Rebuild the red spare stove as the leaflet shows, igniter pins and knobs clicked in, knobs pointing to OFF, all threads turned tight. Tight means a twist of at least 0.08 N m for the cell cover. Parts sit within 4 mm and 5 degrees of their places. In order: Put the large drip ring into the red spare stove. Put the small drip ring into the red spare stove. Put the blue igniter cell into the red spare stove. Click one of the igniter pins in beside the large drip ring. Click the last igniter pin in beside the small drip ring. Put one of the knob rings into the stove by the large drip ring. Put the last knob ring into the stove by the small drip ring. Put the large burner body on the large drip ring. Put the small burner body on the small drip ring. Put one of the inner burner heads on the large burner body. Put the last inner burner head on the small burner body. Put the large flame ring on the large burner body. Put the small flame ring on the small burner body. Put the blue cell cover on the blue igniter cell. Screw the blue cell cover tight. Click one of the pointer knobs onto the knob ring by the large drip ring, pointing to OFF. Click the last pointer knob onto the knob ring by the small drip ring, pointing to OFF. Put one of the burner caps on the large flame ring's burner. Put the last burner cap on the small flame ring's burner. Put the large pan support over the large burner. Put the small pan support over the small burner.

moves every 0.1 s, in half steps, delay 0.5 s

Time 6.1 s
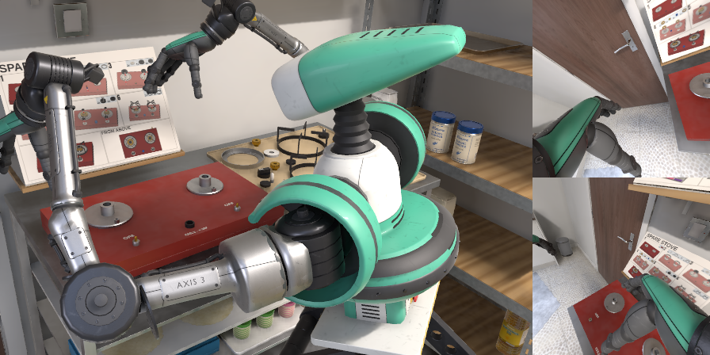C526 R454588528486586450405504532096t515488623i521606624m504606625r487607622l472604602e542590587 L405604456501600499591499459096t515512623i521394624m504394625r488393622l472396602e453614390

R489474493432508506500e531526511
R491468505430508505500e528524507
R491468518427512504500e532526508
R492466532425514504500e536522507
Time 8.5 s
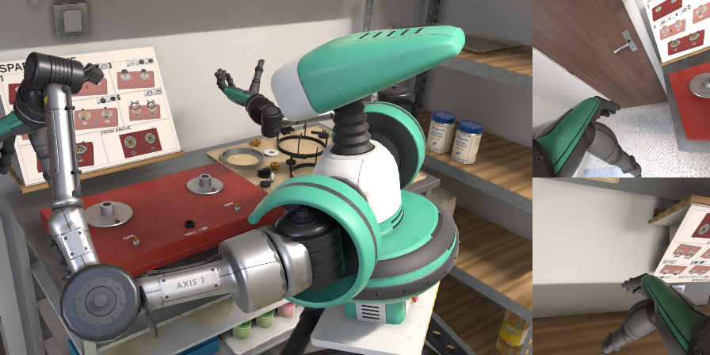C526 R493602622505436577421544542096t515488623i521606624m504606625r487607622l472604602e588609589 L405604456501600499591499459096t515512623i521394624m504394625r488393622l472396602e452614390

R629536549441544507500
R621538533444538515500
R611538517446532521500
R601536504448528526500
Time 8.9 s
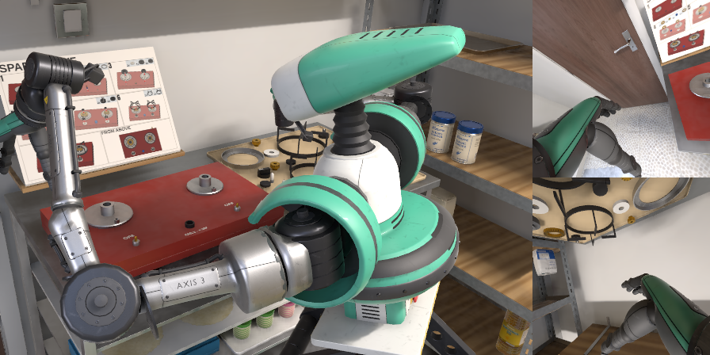C526 R535616642557464574451557566096t515488623i521606624m504606625r487607622l472604602e598605585 L405604456501600499591499459096t515512623i521394624m504394625r488393622l472396602e452614390

R589534493450524532500
R578532486453522537500
R565528480457518540500
R553524476462514543500
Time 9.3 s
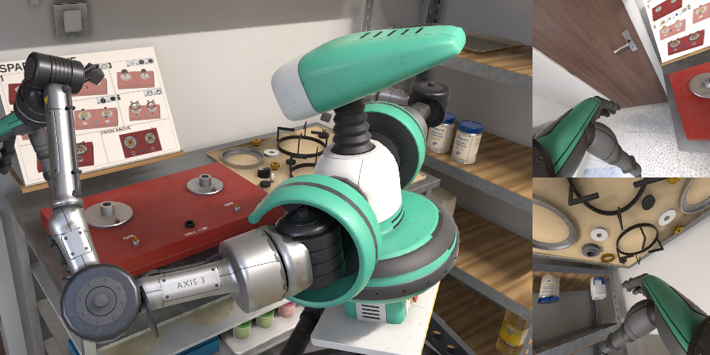C526 R563625651580497560466580549096t515488623i521606624m504606625r487607622l472604602e606603580 L405604456501600499591499459096t515512623i521394624m504394625r488393622l472396602e452614390

R542518475467514545500
R534514476471512546500
R528508476476510546500
R522504478479508545500e519508476
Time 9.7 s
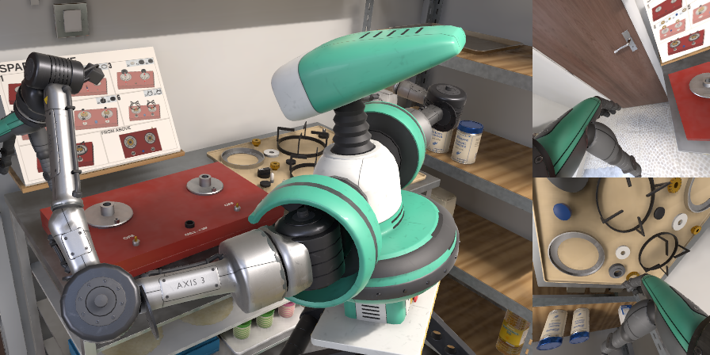C526 R582635648585536539452584525096t515488623i521606624m504606625r487607622l472604602e614603574 L405604456501600499591499459096t515512623i521394624m504394625r488393622l472396602e452614390

R518498479481506544500e518504477
R515494482485506543500e516508480
R512490485490506539500e514510480
R513490487491504537500e513510481
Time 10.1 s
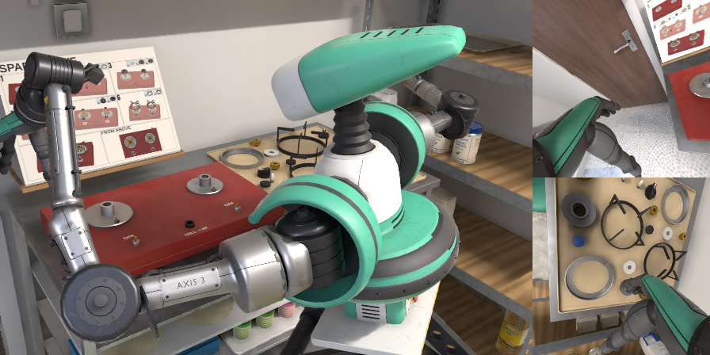C526 R590640642569570519428568511096t515488623i521606624m504606625r487607622l472604602e620605568 L405604456501600499591499459096t515512623i521394624m504394625r488393622l472396602e452614390

R509488489493504536500e511510483
R508486491496504533500e511508483
R510486492499504528500e509506489
R511486494498504524500e506510487
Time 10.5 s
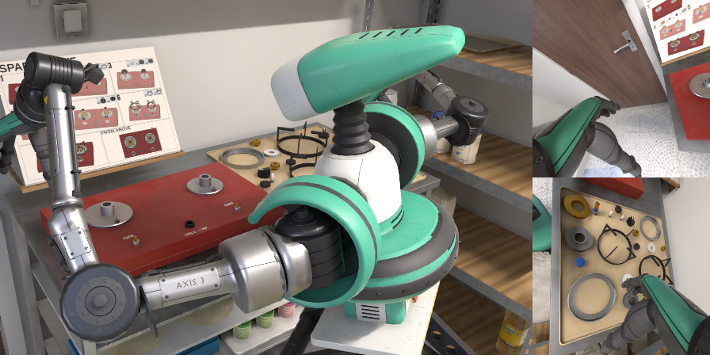C526 R593640637542590505410542508096t515488623i521606624m504606625r487607622l472604602e624607563 L405604456501600499591499459096t515512623i521394624m504394625r488393622l472396602e452614390

R507488496498502520500e504510492
R505490496499502517500e504504494
R505492496500502513500e504500494
R505494496501502508500
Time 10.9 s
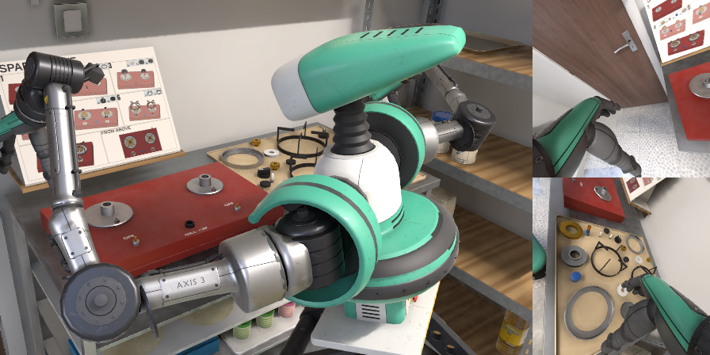C526 R594638635518598501402518510096t515488623i521606624m504606625r487607622l472604602e627609559 L405604456501600499591499459096t515512623i521394624m504394625r488393622l472396602e452614390

R502496499499500504500
hold
R500500500500500500500
hold
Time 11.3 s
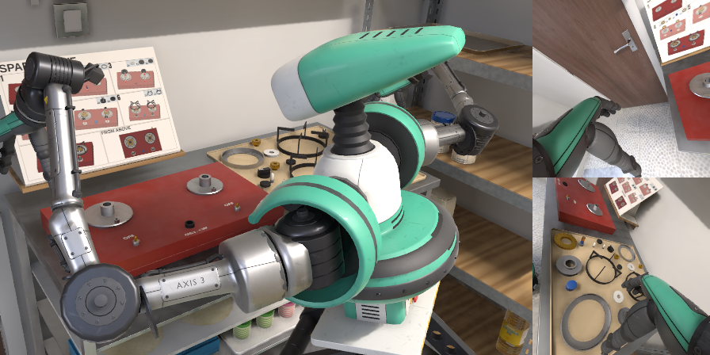C526 R595635634503600500401503512096t515488623i521606624m504606625r487607622l472604602e628611557 L405604456501600499591499459096t515512623i521394624m504394625r488393622l472396602e452614390

hold
hold
Rr500499500
Ri501500500m501500500r500480501l501492504 L500500500
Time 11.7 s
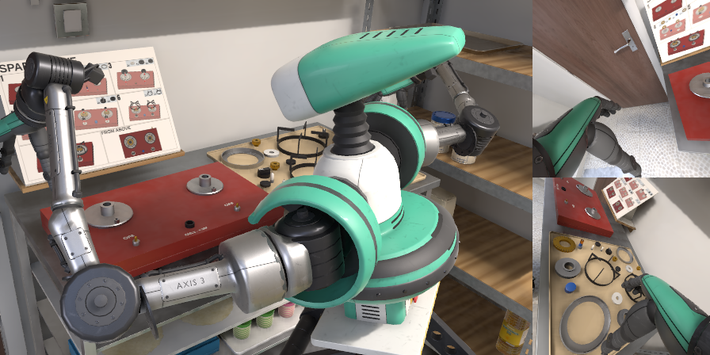C526 R595635634500600500401500512096t515488623i521606624m504606625r487607622l472604602e628611556 L405604456501600499591499459096t515512623i521394624m504394625r488393622l472396602e452614390

Ri502500500r501448487l503463506
Ri502500500m502500500r502438457l507439486
Rr502460447l506448460
Rl504475456
Rr501499488l500497475
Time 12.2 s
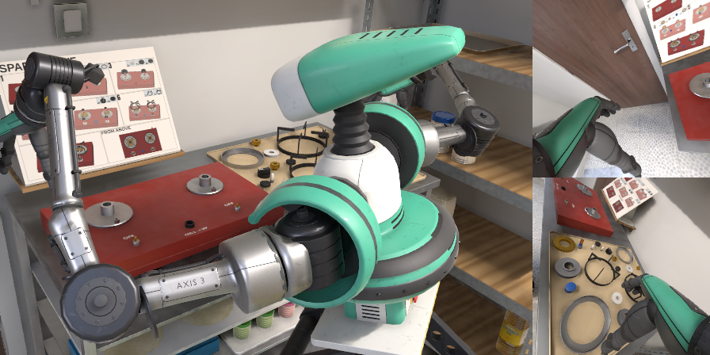C526 R595635634500600500401500512096t515488623i521606624m504606625r488605622l472604602e628611556 L405604456501600499591499459096t515512623i521394624m504394625r488393622l472396602e452614390

Rr500500498l501500492
R498502501t500502501i501494501m500497500r500500497l500500495 L501500497500502500500t500498501i500502501m500503500r500503500l500502501
R488512502499502496500t500508501i501489501m500492500l500500496 L514504491500512500500t500496501i500505501m500505500r500505500l500503502e511498475
R477524506499504492500t500511501i500486501m500488500 L528508482500524500500t500496501m500505500r500505500e522496452
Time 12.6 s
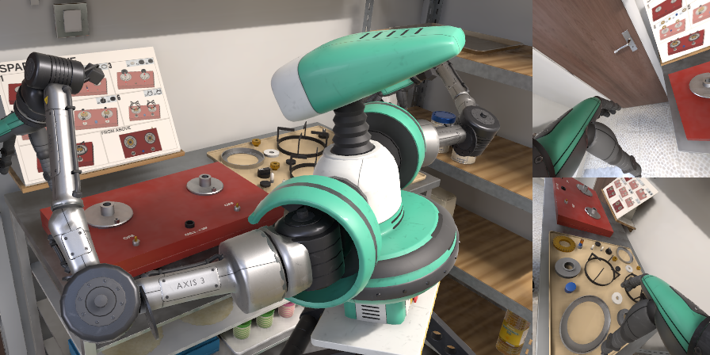C526 R595635633500600500401500512096t515488623i523606624m506606625r490540575l479539578e628611556 L405604456501600499591499459096t515512623i521394624m504394625r488393622l472396602e452614390

R467540509498508488500t500512501i500488500m500488500 L536520475500530500500t500497501m500501500r500504500l500502501e531506443
R461556511497510486500t500512500i500489500m500488500 L540534474500534500500t500492502i500503501m500501500l500502501
R458568512499510484500t500512500i500489500m500488500 L538540476500536500500t500498500i500501500m500502500l500501500
R456576513498510482500t500512500i500489500m500488500 L538542476500536500500t500497500i500502500m500502500l500501500
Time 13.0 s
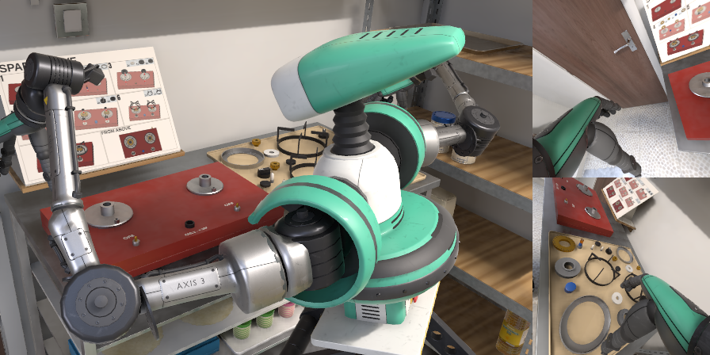C526 R595635634500600500401500512096t515489623i524601625m506605625r490540567l479539561e628611556 L405605455501600499590499457096t515511623i521396625m504395625r488395622l472397603e452614390

R456578513496510482500t500512500i500488500m500488500 L538542474500534500500t500493501i500505501m500503500
R460574512497510484500t500510500i500488500m500488500 L536542475499534498500t500502500i500499500m500501500
R467564509497510486500t500510500i500487500m500488500 L536542475501534497500
R475552506498508488500t500510500i500488500m500488500 L538542474502536499500t500505499
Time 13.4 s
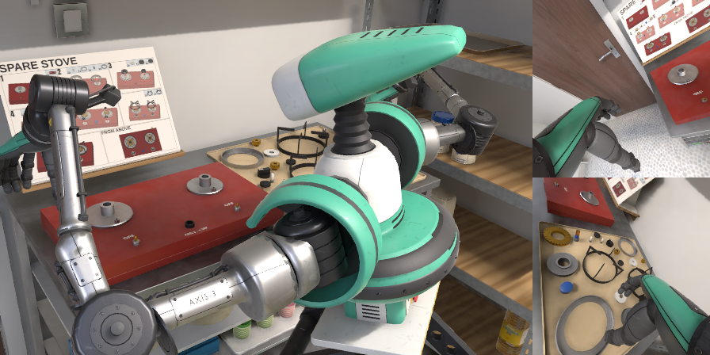C526 R588646636510599498402510518067t515505625i524585626m506589625r490540566l478539560e628611557 L413610450500600499578499437090t515504625i521401626m504399625r488400622l472400604e459615378

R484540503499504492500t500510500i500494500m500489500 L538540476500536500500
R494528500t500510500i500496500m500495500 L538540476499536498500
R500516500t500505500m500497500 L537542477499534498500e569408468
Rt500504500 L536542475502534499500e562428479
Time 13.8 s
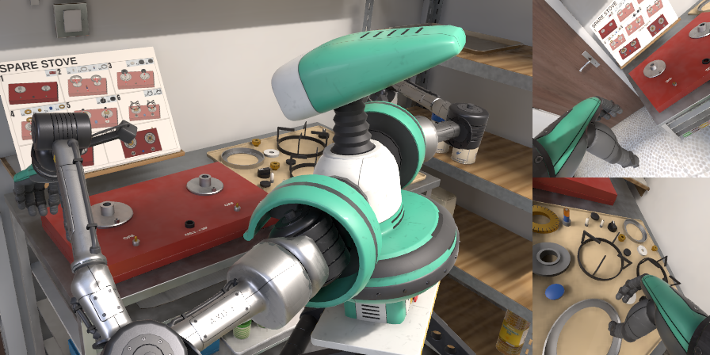C526 R579662638523597493406524525038t515518625i524570626m506573625r490540566l478539560e625610562 L421620445500600499559499419086t515503626i521402626m504401625r488400622l472401604e469617366

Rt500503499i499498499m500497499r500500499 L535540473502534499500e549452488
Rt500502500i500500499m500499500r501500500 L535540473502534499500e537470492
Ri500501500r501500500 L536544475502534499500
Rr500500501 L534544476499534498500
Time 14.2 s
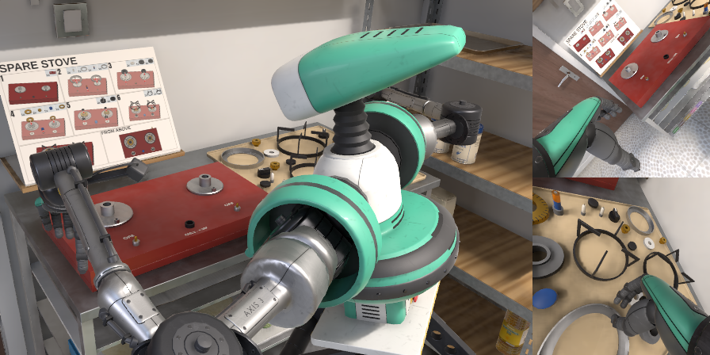C526 R576670638528596492408529527016t515530625i524561626m506562626r490540566l478539560e623609565 L429629439500600499535499406090t515506625i521401626m504401625r488400622l472401604e484605354

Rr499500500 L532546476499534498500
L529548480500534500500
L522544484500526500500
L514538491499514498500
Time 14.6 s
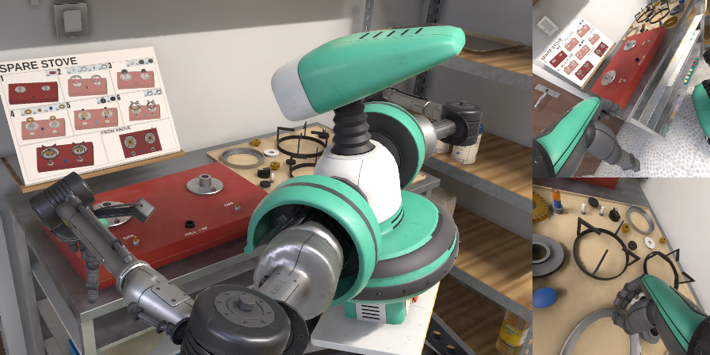C526 R577670639528596492408529527011t515533624i523559625m506560625r490540566l478539560e623610564 L438638434499600500509500400090t515506625i521401626m504401625r488400622l472401604e496593351

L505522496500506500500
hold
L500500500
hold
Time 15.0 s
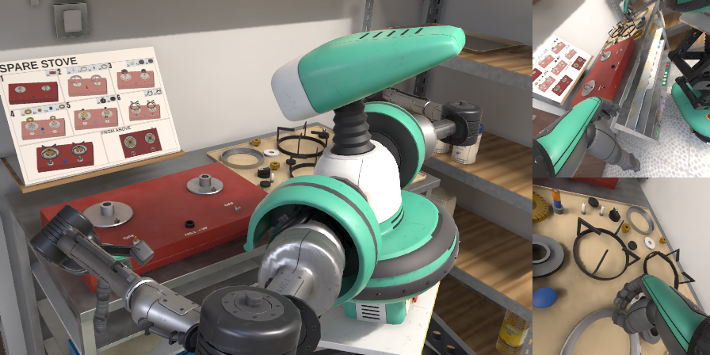C526 R577671639528596492408529527012t515533625i524561626m506560626r490540566l478539560e623610564 L444648430499600501484500401090t515506625i521401626m504401625r488400622l472401604e499592350

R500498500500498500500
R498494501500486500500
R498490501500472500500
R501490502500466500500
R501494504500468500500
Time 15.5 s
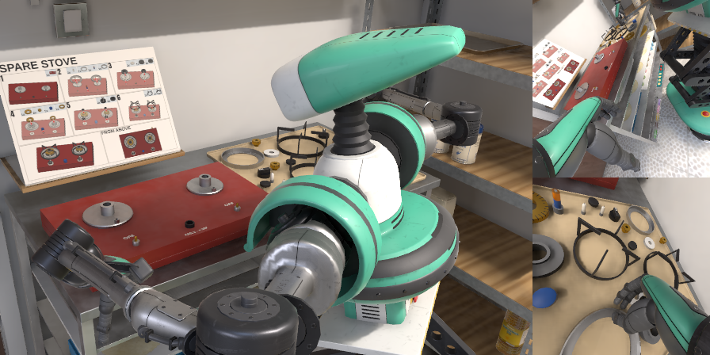C526 R577670639528596492408529527012t515533625i524561626m506560626r490540566l478539560e623610564 L446653429500600501480501402090t515506625i521401626m504401625r488400622l472401604e499592350

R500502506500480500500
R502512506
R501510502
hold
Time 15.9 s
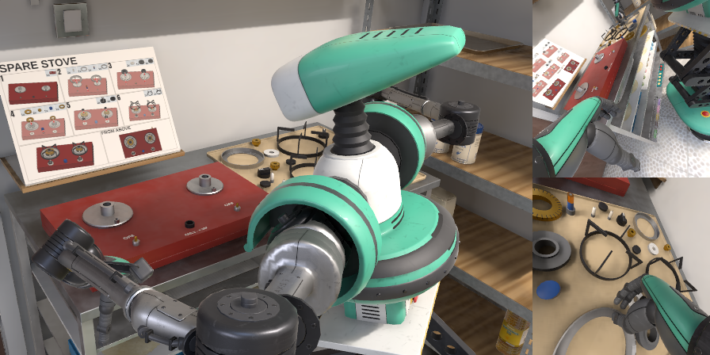C526 R576669639528596496405529514012t515533625i524561626m506560626r490540566l478539560e622610566 L446653429500600501480501402090t515506625i521401626m504401625r488400622l472401604e499592350

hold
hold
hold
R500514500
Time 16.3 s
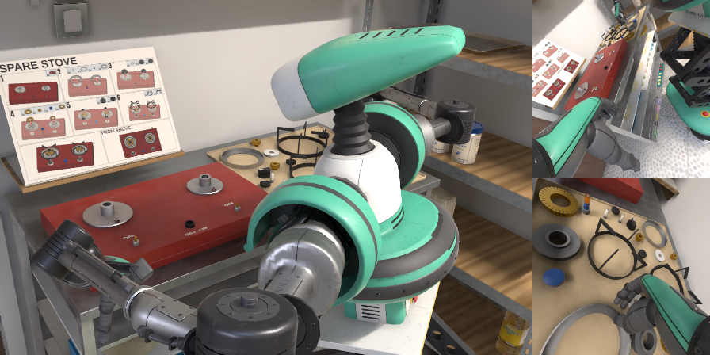C526 R577670640529596499404529502012t515533625i524561626m506560626r490540566l478539560e620610568 L446653429500600501480501402090t515506625i521401626m504401625r488400622l472401604e499592350

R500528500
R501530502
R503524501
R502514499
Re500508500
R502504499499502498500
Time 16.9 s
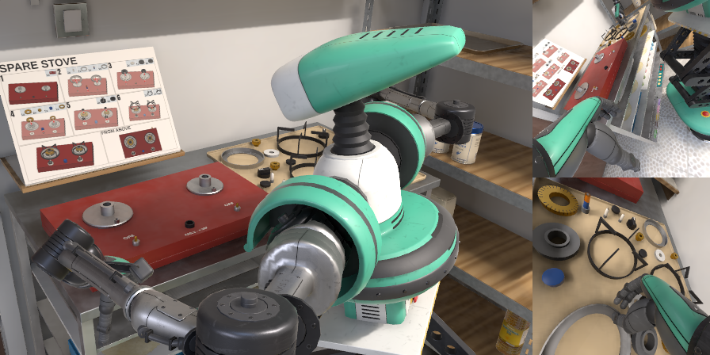C526 R577672640529596499404529502012t515533625i524561626m506560626r490540566l478539560e620610568 L446653429500600501480501402090t515506625i521401626m504401625r488400622l472401604e499592350

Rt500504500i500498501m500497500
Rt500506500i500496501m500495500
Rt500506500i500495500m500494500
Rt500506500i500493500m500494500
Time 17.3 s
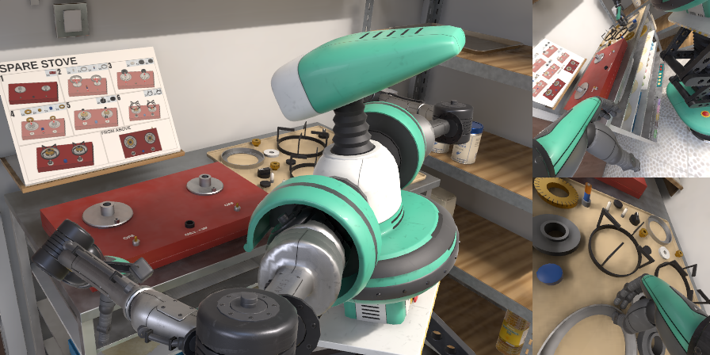C526 R576676640528596500404528502011t515533625i523559625m506560626r490540566l478539560e619611568 L446653429500600501480501402090t515506625i521401626m504401625r488400622l472401604e499592350

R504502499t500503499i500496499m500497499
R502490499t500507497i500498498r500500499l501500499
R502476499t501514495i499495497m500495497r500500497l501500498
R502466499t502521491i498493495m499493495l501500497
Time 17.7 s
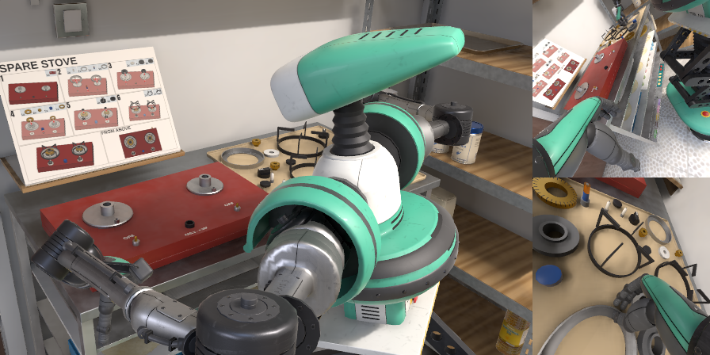C526 R576676640528596499404529503006t515536625i523557626m506558626r490540566l478539560e619612568 L446653429500600501480501402090t515506625i521401626m504401625r488400622l472401604e499592350

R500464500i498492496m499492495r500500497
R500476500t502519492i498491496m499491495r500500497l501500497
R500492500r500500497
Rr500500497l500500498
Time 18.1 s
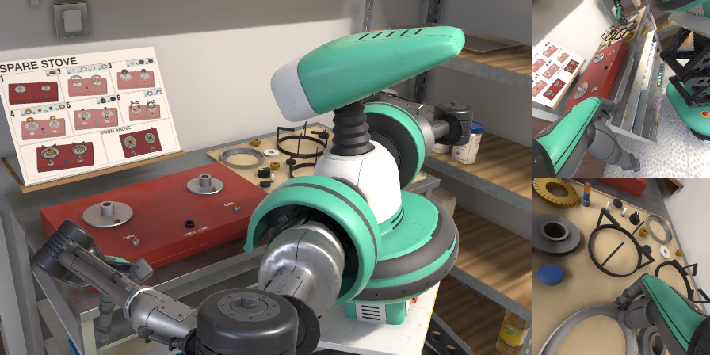C526 R577676640529596499404529503000t515539625i523552626m506553625r490540566l479539560e619612568 L446653429500600501480501402090t515506625i521401626m504401625r488400622l472401604e499592350

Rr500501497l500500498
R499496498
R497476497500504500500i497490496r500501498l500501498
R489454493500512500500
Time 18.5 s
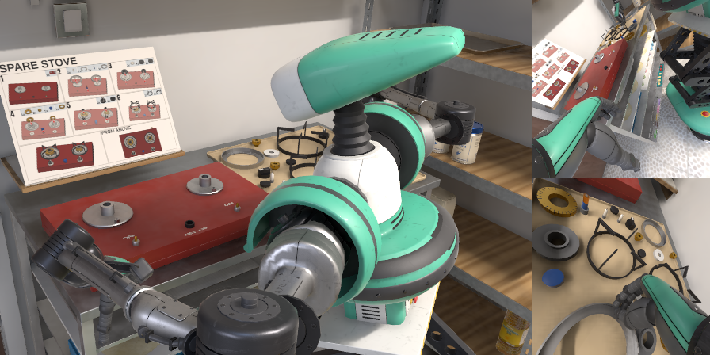C526 R577669640529596499404529503000t515542624i524553625m505553624r490540562l479539556e620611568 L446653429500600501480501402090t515506625i521401626m504401625r488400622l472401604e499592350

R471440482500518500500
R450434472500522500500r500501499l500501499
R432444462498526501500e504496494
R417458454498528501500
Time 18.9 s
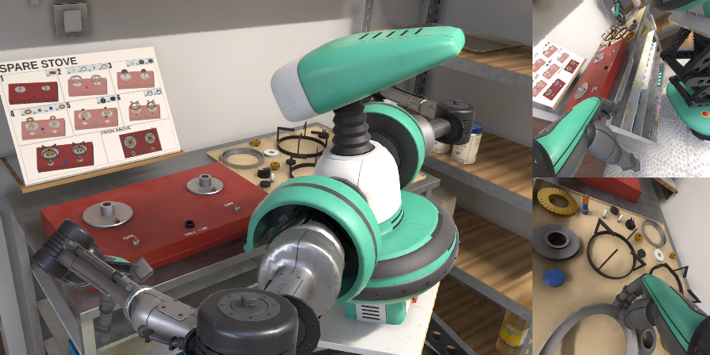C526 R577669640529596499404529503000t515542624i524552625m505553624r490540559l479539553e620611568 L446653429500600501480501402090t515506625i521401626m504401625r488400622l472401604e499592350

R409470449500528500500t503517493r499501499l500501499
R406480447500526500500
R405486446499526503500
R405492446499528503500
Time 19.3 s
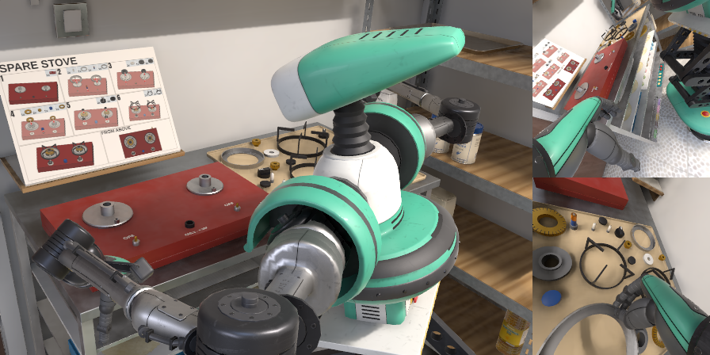C526 R570657636528596496405529515000t515542624i523553625m505553624r490541557l478540552e621608566 L446653429500600501480500402090t515506625i521401626m504401625r488400622l472401604e499592350

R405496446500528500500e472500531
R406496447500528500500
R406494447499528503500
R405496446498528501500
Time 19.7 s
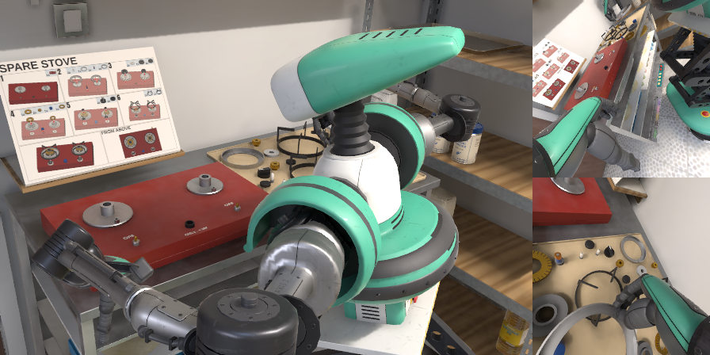C526 R551650625527596490411529534000t515542624i523553625m505553624r490542556l478542551e621606567 L446653429500600501480500402090t515506625i521401626m504401625r488400622l472401604e499592350

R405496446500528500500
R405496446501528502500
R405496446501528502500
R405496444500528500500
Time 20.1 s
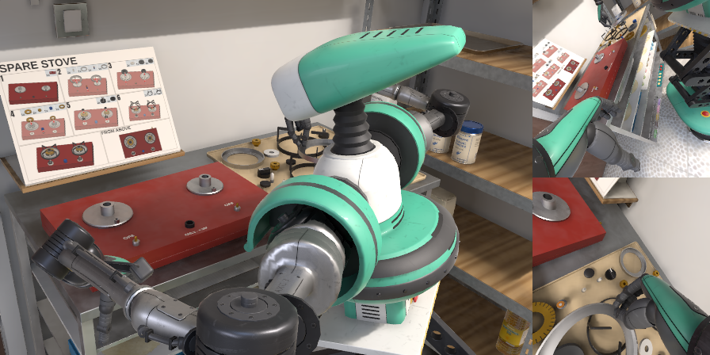C526 R530649614524596486419528552000t515542624i523552625m505553624r489542556l478542551e615606573 L446652429499600501480500402090t515506625i521401626m504401625r488400622l472401604e499592350

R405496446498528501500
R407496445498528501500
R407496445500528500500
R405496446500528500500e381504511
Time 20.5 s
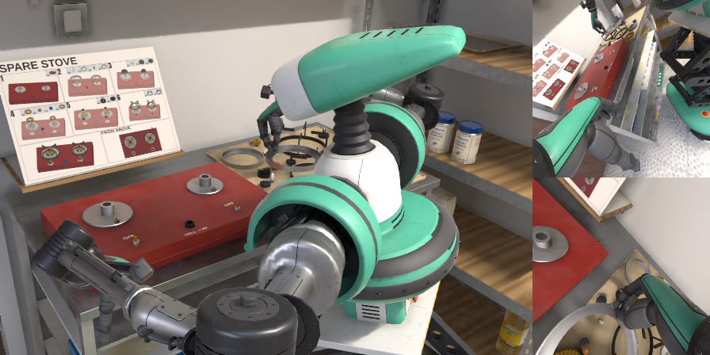C526 R510648602520596481432527568000t515542624i523552625m505553624r489542556l478542551e601605583 L446653429500600501480500402090t515506625i521401626m504401625r488400622l472401604e499592350

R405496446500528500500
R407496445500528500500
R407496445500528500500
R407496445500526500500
